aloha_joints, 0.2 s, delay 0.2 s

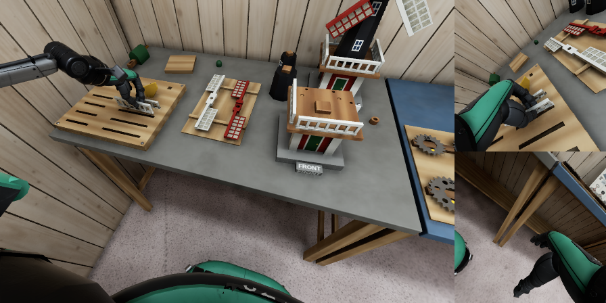R joints -54 5 40 109 78 -41 -63, 115 -449 669, 1 1 -100, 100 0 1, 96, tips 15 -12 123, 21 106 124, 4 106 125, -13 107 122, -28 104 102. L joints 69 87 -78 100 73 -40 20, 503 451 903, 1 0 -100, -100 0 -1, 4, tips 14 -37 124, 24 -55 126, 7 -56 125, -9 -40 60, -21 -39 54. Torso joints 271. Base. Head 17 49. Camera 115 23 1315, 55 19 -81, 29 -96 -3
[1.208, 1.518, -1.358, 1.747, 1.282, -0.702, 0.358, 0.04, 0.014, -0.037, 0.124, 0.024, -0.055, 0.126, 0.007, -0.056, 0.125, -0.009, -0.040, 0.060, -0.021, -0.039, 0.054, -0.935, 0.091, 0.705, 1.899, 1.364, -0.717, -1.106, 1.00, 0.015, -0.012, 0.123, 0.021, 0.106, 0.124, 0.004, 0.106, 0.125, -0.013, 0.107, 0.122, -0.028, 0.104, 0.102, 0.271, 0.000, 0.000, 0.000, 0.300, 0.852]

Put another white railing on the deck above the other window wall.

[1.296, 1.468, -1.308, 1.875, 1.319, -0.847, 0.302, 0.00, 0.016, -0.046, 0.121, 0.023, -0.050, 0.124, 0.006, -0.054, 0.124, -0.009, -0.041, 0.057, -0.021, -0.040, 0.052, -0.936, 0.091, 0.705, 1.900, 1.363, -0.717, -1.106, 1.00, 0.015, -0.012, 0.123, 0.021, 0.106, 0.124, 0.004, 0.106, 0.125, -0.013, 0.107, 0.122, -0.028, 0.104, 0.102, 0.270, 0.000, 0.000, 0.000, 0.298, 0.850]
